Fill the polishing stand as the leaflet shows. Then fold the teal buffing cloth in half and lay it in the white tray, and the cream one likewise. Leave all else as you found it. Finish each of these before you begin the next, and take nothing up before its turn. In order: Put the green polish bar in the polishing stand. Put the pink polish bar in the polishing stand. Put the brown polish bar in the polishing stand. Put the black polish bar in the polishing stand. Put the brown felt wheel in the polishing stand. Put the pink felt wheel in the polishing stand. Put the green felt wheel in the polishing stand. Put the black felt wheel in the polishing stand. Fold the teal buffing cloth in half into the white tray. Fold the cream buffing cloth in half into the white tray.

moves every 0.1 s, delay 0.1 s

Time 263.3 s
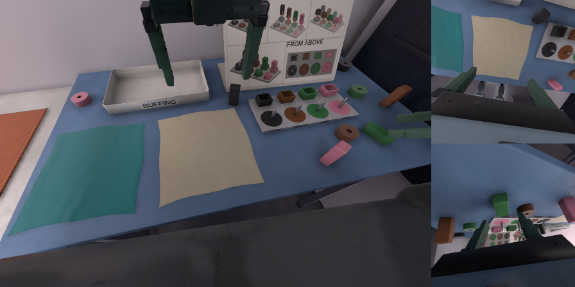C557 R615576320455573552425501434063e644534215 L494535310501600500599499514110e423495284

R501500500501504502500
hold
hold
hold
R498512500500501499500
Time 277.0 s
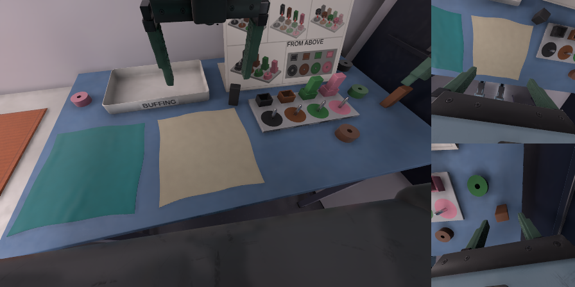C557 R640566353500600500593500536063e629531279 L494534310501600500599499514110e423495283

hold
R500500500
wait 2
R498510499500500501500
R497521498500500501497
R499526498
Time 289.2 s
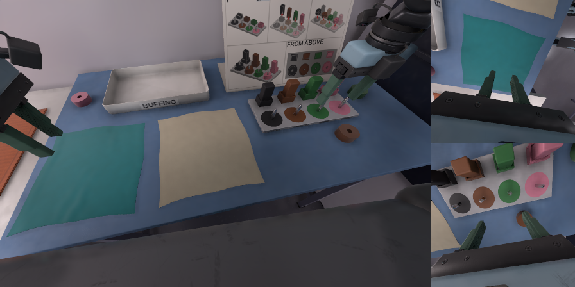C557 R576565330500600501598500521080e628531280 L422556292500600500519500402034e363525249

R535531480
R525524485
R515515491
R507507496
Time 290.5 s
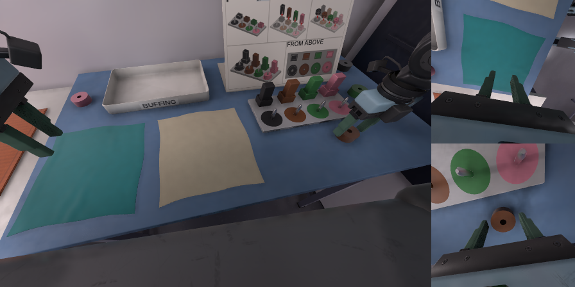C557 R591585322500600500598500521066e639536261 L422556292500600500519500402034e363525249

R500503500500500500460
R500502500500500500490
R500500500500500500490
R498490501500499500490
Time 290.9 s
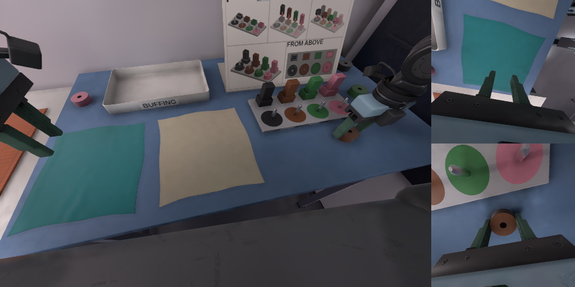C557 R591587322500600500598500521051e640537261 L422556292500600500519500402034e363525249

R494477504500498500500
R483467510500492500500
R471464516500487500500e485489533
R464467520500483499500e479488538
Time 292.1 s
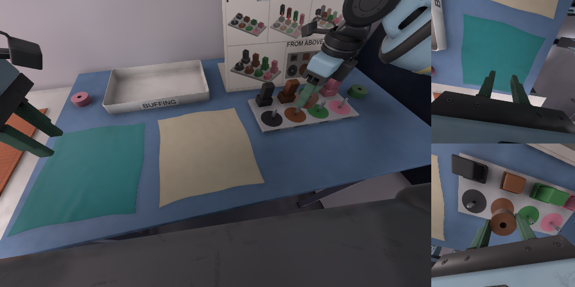C557 R559571339500600500575500566051e618533291 L422556292500600500519500402034e363525249

hold
hold
R500500500
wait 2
R499504500499500500500
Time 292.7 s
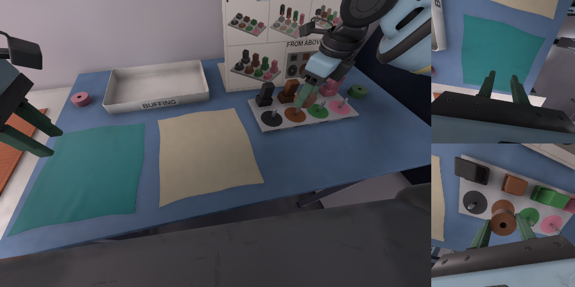C557 R559571339500600501574499567051e618533291 L422556292500600500519500402034e363525249

R499508500
R500510501
R500511501
R500514500e500502500
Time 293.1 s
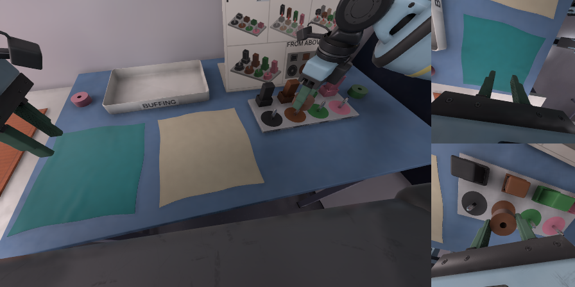C557 R559574339500600500574500567051e618534291 L422556292500600500519500402034e363525249

R500518500e501503499
R500519500500500500500
R500518499
R500511499
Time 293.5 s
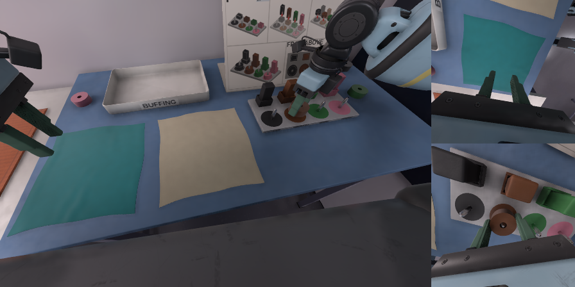C557 R558581339500600500574500567051e618536291 L422556292500600500519500402034e363525249

hold
R500500500
hold
R500500500500500500511
hold
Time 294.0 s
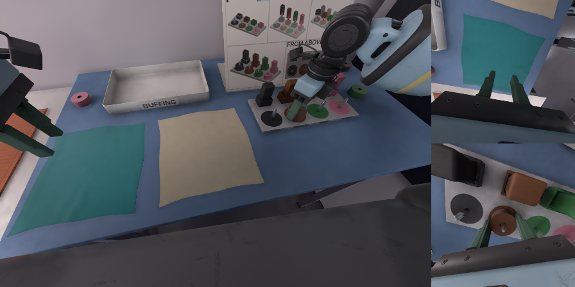C557 R559584339500600500574500567051e619538291 L422556292500600500519500402034e363525249

hold
hold
R500498500
R498485500
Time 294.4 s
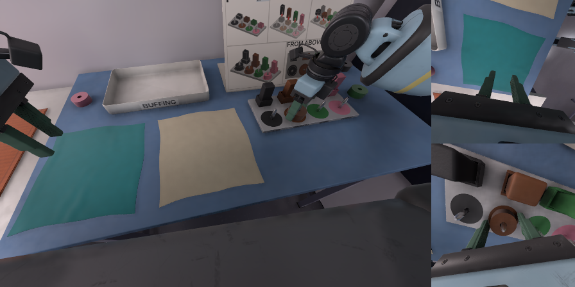C557 R558584339500600500574500567062e619538291 L422556292500600500519500402034e363525249

R493470499
R480460497
R467455495e477478518
R458456493e471472521
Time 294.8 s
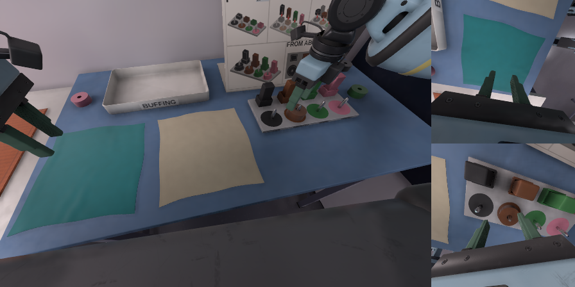C557 R552570338500600500574500567062e616534293 L422556292500600500519500402034e363525249

R453462492e466469519
R447477491e461477520
R441490490e455485521
R438498489
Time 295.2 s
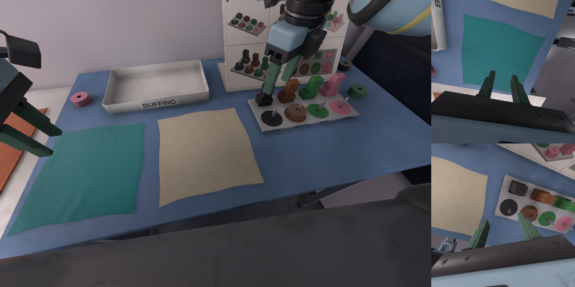C557 R530556334500600500574500567062e601522302 L422556292500600500519500402034e363525249

R437499489
R438500489 L500500500
R441501490e450493509
R452501492
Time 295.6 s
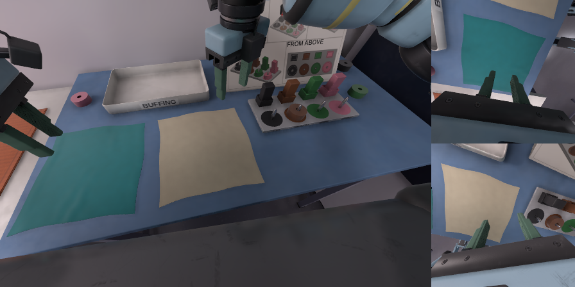C557 R506556330501600500574500567062e579519310 L422556292500600500519500402034e363525249

R466499494
R482500497
hold
hold
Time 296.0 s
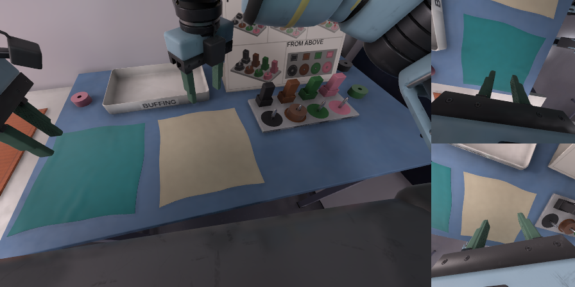C557 R490556327501600500574500567062e565517311 L422556292500600500519500402034e363525249

hold
B501500501
B505501509
B514503524
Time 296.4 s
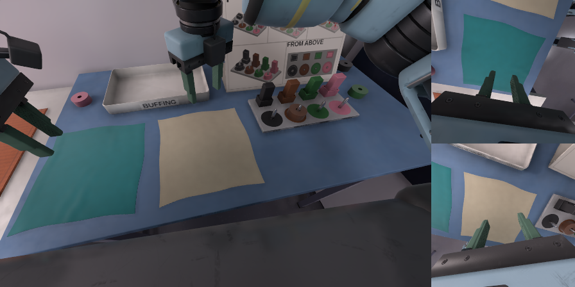C557 R490556327500600500574500567062e565517311 L422556292500600500519500402034e363525249

B524505541
B532507554
B537508563
R499500501 B538509566
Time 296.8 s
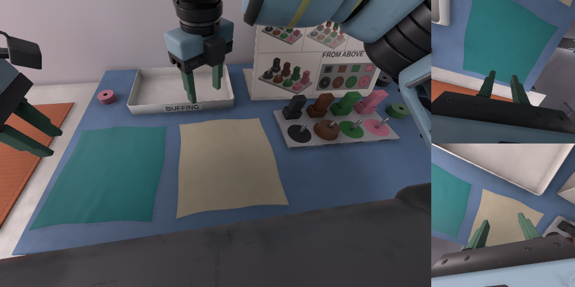C557 R490556327500600500574500567062e568517307 L422556292500600500519500402034e365525250

B537509565
B534508559
B528506549
B520504534
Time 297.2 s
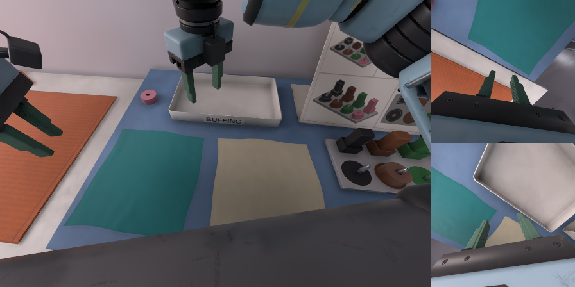C557 R490556327500600500574500567062e567517308 L422556292500600500519500402034e364525250

B510502517
hold
R501499498
hold
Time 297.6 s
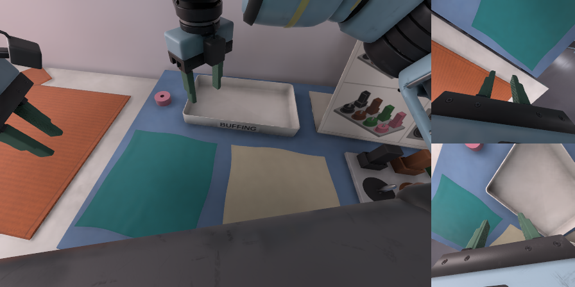C557 R490556327500600500574500567062e565517311 L422556292500600500519500402034e363525249

hold
hold
hold
hold
R490505508502499502504
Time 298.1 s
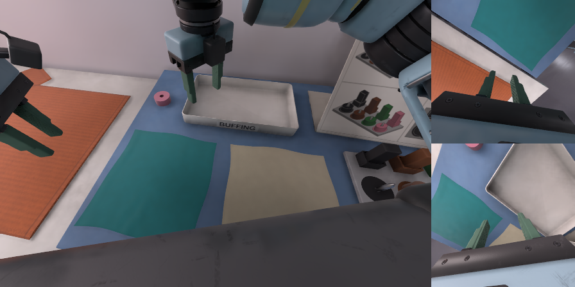C557 R490556327500600500574500567062e565517311 L422556292500600500519500402034e363525249

R478512518505498504510
R467518527507496506500
R461521533508495508505
R458524535509495509500
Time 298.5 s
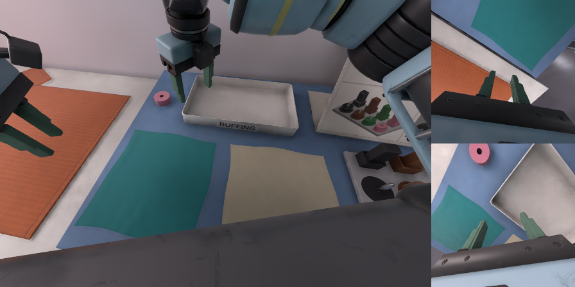C557 R482561334495600506572500570072e559520312 L422556292500600500519500402034e363525249

R456524536510495510504e472515499
R456522536509495510500e472514496
R459521534509496510500
R467517527507497508500
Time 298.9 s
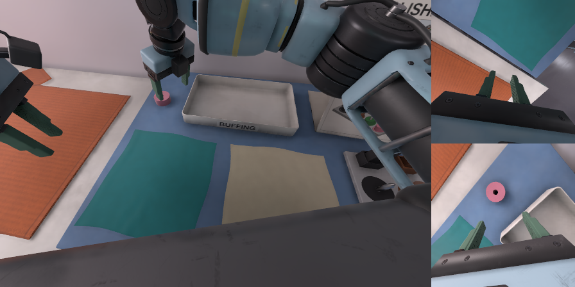C557 R463571349480597517566500575081e546527311 L422556292500600500519500402034e363525249

R477513519505498505500
R487505510504499503500
R495502504502499502500
hold
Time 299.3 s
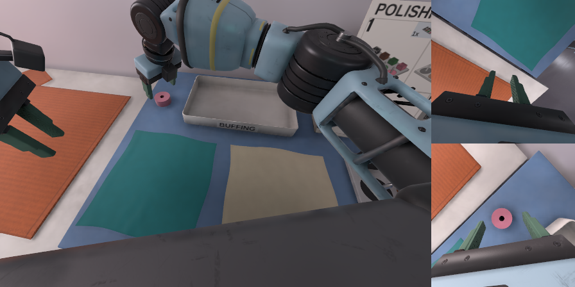C557 R453577358472593523564500577081e537532309 L422557292500600500519500402034e363525249

R500500501
hold
hold
hold
R498511498
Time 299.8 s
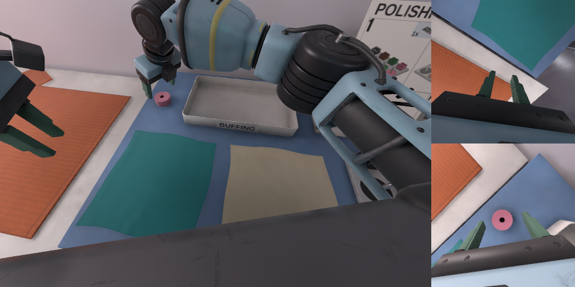C557 R452577358471593523563500578081e537533309 L422557292500600500519500402034e363525249

R496522497500500500485
R497524498
R499519499500500500460
R500510500501500500460
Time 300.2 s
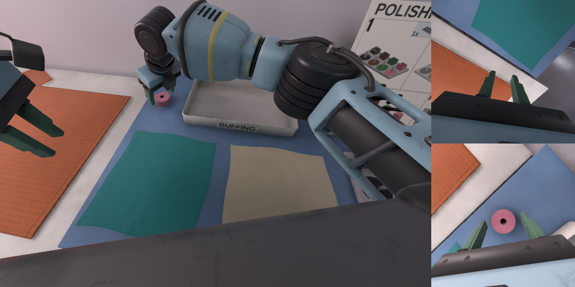C557 R451585357471593523563500578066e536537309 L422557292500600500519500402034e363525249

R501503500500500500460
R501503500500500500490
R501501499500501500490
R505489498500501499490
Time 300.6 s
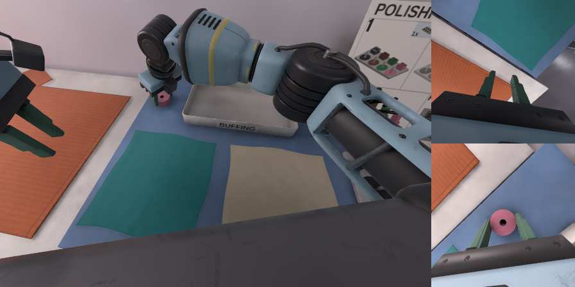C557 R451586357471593524563500578051e537538309 L422557292500600500519500402034e363525249

R512474495499502499500e513482504
R526462489499506500500e532475507
R541458482499509499500e546473507
R551459479499510499500
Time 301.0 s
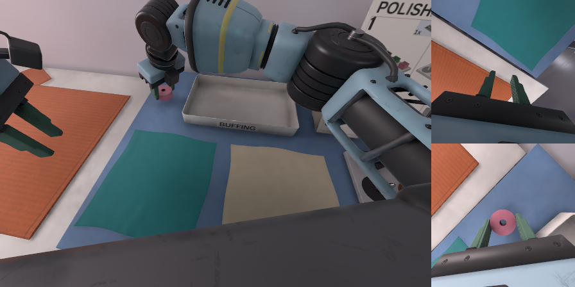C557 R457576355472593525567500574051e544531311 L422556292500600500519500402034e363525249

R556467477498510499500
R560479476497513499500
R565489475497516498500e556491494
R566494475497516498500e557492489
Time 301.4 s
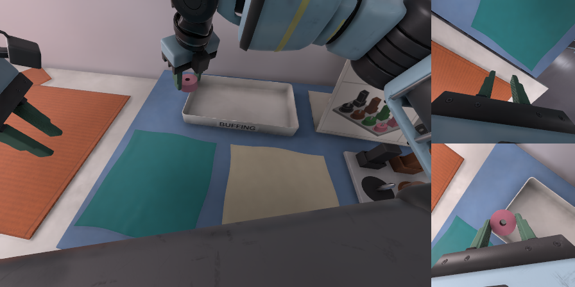C557 R481562345478593528579500562051e568523312 L422556292500600500519500402034e363525249

R566496475497515498500e557495485
R566498475496515498500e554500482
R565497475497515499500e554500477
R565498475497515499500e552502473
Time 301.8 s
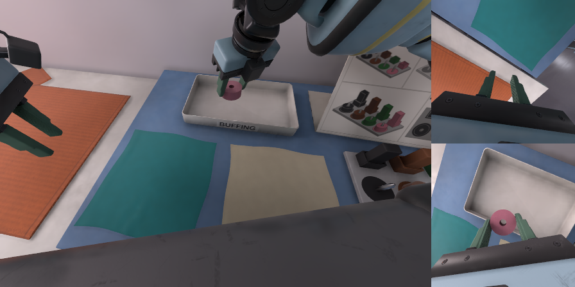C557 R510559334486595529591500542051e593521306 L422556292500600500519500402034e363525249

R567498476497516498500e551501468
R567498476497517498500e551504463
R566498476497518499500e549506458
R566498477497519500500e546508453
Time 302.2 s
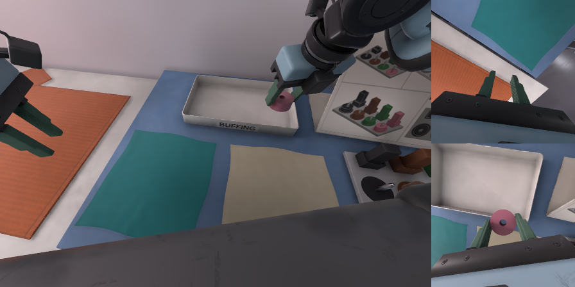C557 R538559324494596528598500519051e616522292 L422556292500600500519500402034e363525249

R567498478498519500500e542510448
R568500478498520499500e537512445
R567500477498521499500
R566499476498522500500
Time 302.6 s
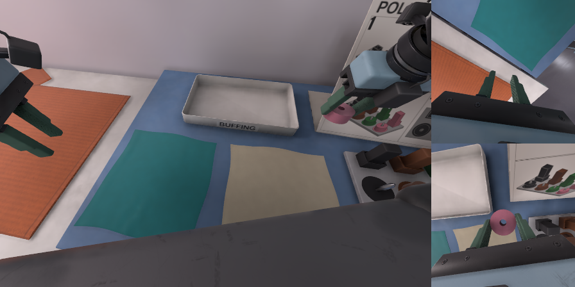C557 R568558314502596526600500491051e635526269 L422556292500600500519500402034e363525249

R566499474499523500500
R565500472500524499500
R564500470501526497500
R564501468502527497500
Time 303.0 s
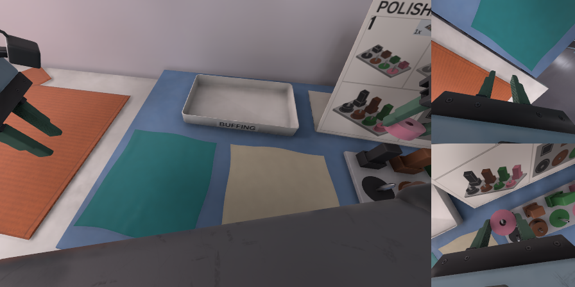C557 R596558303510597523591501458051e644534243 L422556292500600500519500402034e363525249

R562502466502527497500e498510437 Le500500500
R561503464502529497500e492496435
R559505464503530497500e486481432
R555513463503526496500e480478434
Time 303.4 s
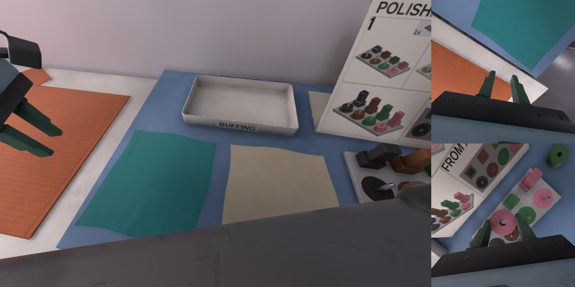C557 R623559288522596519566500425051e644537215 L422556292500600500519500402034e363525249

R548521465502519495500e479488444
R535523473502512496500e482498462
R522519483501508497500
R511511491501505498500
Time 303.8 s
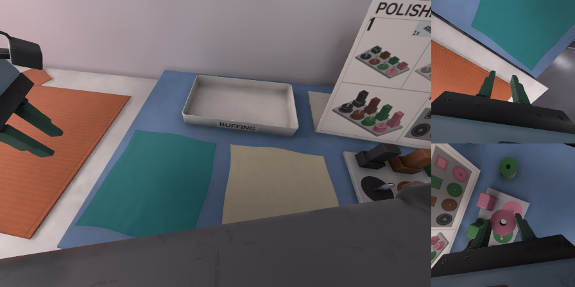C557 R644567274533593514540500408051e636532191 L422556292500600500519500402034e363525249

R504505496
R501502499500501500500
R501500500
hold
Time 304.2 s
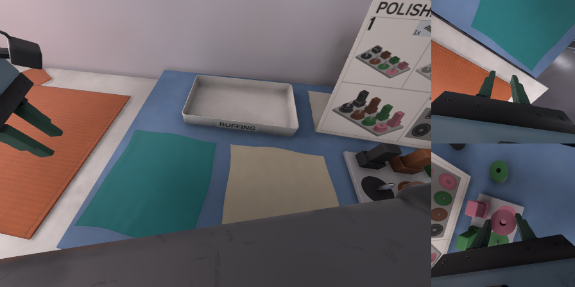C557 R647570271535593513535500406051e634532188 L422556292500600500519500402034e363525249

R500500500
hold
hold
R502503499
R504506498
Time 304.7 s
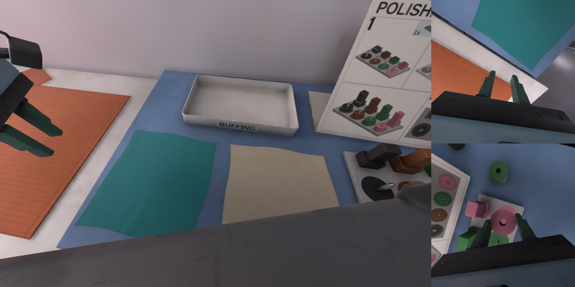C557 R648570271535593513535500406051e634532188 L422556292500600500519500402034e363525249

R504508499
R501509500
R500513500
R500518500
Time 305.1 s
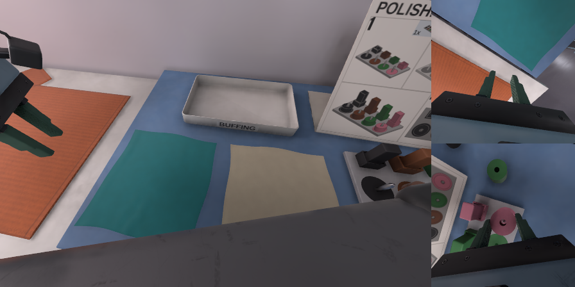C557 R649574271535593513535500406051e633532187 L422556292500600500519500402034e363525249

R500519500e499504497
R499517500e500506499
R499511500
hold
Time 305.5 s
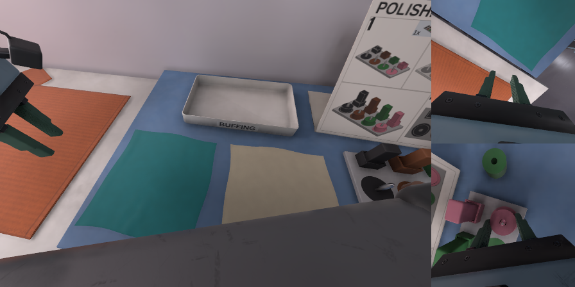C557 R649582271535593513535500406051e633534186 L422556292500600500519500402034e363526249

hold
hold
R500500500500499500511
hold
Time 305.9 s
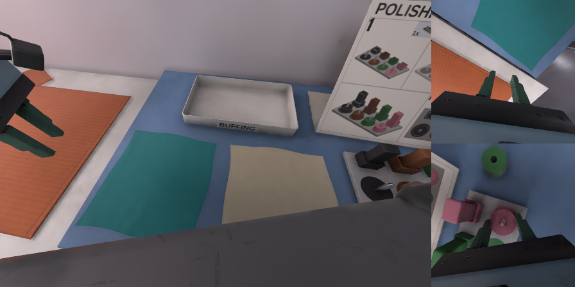C557 R649583271535593513535499406051e633534186 L422557292500600500519500402034e363526249

hold
hold
R500497500
R501484500
R503470501500501501505
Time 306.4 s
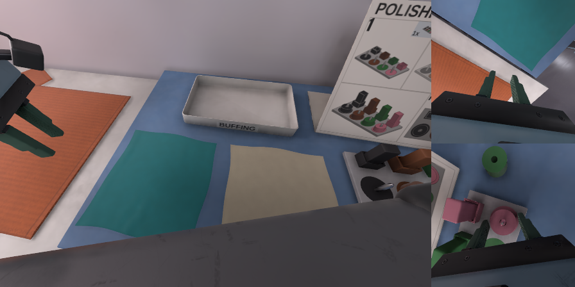C557 R649582271535593513536500407062e633534186 L422557292500600500519500402034e363526249

R510460503499500504500e505495510
R521459506497500507510e510497519
R534473511496500511500
R545492515494500515505
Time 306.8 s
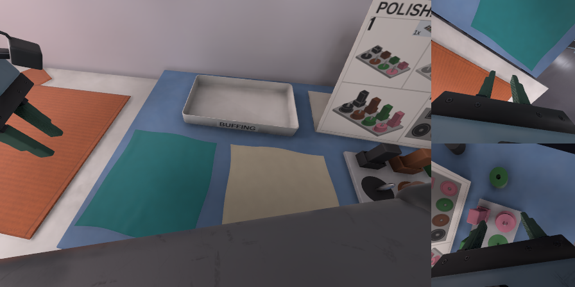C557 R653566272530595511536500407077e635532190 L422556292500600500519500402034e363525249

R547511516494500516500
R543526514495500514500e513504535
R534531510496500511500
R523528507497500507500
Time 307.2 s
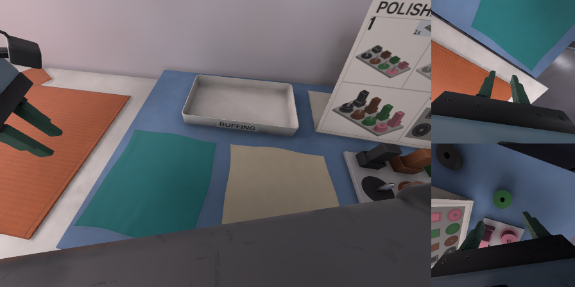C557 R672569279507600503536501407082e642531205 L422556292500600500519500402034e363525249

R513518504498500503500
R506508502
R502503500
hold
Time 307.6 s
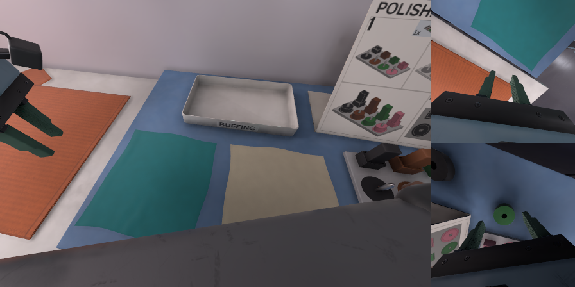C557 R679577281499600500536500407082e643532212 L422556292500600500519500402034e363525249

hold
R500512498500501500500
R499523497500501500484
R500524498
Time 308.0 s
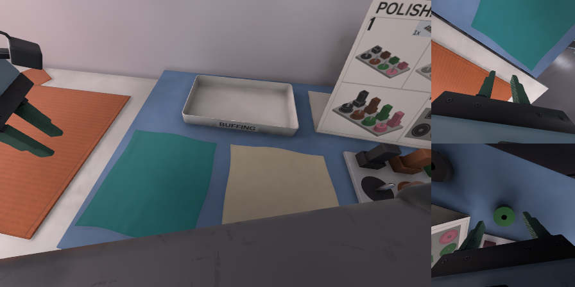C557 R679580281500600500535500406082e643532211 L422556292500600500519500402034e363525249

R500519500500500500460
R500511500500500500460
R500503500500500500460
R500503500500500500490
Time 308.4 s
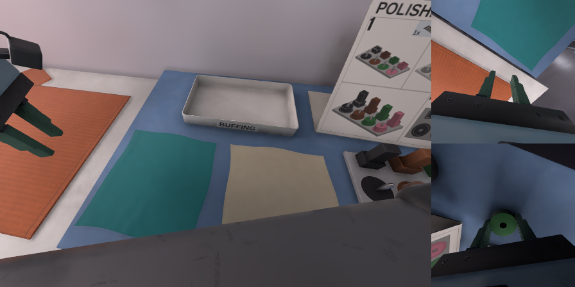C557 R679587280500600500535500406050e643532211 L422556292500600500519500402034e363525249

R499500500500500500490
R496488499500499500490
R491472499500497500500e499499496
R480459497500494500500e498497493
R469452496500491500500e497490491
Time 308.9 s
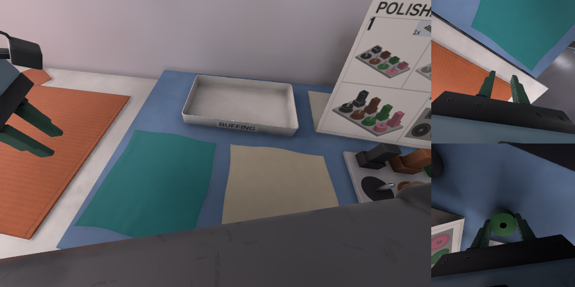C557 R677582280500600500537500407050e643532210 L422556292500600500519500402034e363525249

R463451495499488500500e494477487
R458456494499487500500e491463487
R449474494499485501500e488464483
R441495493500483501500e489480482
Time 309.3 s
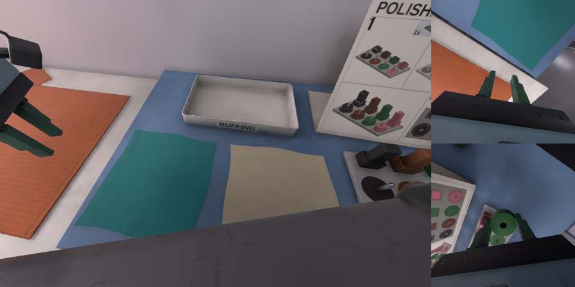C557 R664563278501600500550500413050e640522204 L422556292500600500519500402034e363525249

R441516493500482501500e493497483
R448528494500484501500e496504488
R461526495500488502500e498505494
R473519496500492502500
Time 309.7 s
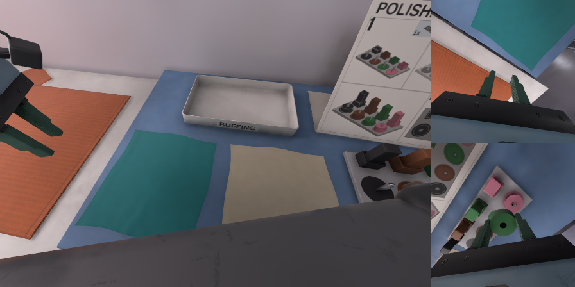C557 R637565275501600500571499430050e637518197 L422556292500600500519500402034e363525249

R485511498500495501500
R493505499
R497502500
hold
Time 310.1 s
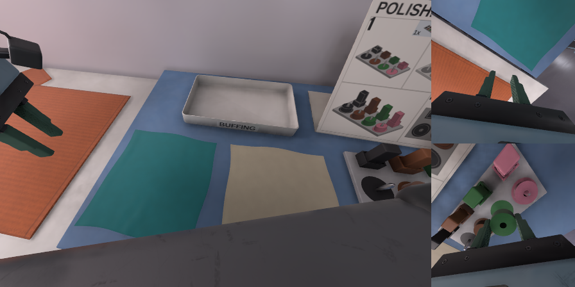C557 R630571274500600500577500436050e637519196 L422556292500600500519500402034e363525249

hold
hold
hold
R499504501500499500500
R498508501
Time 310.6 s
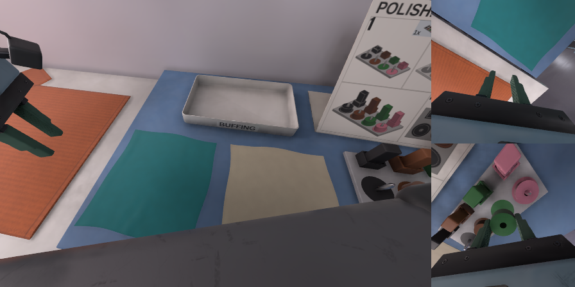C557 R629571274500600500577500436050e637519196 L422556292500600500519500402034e363525249

R499510501
R500510500
R500514500
R500518500
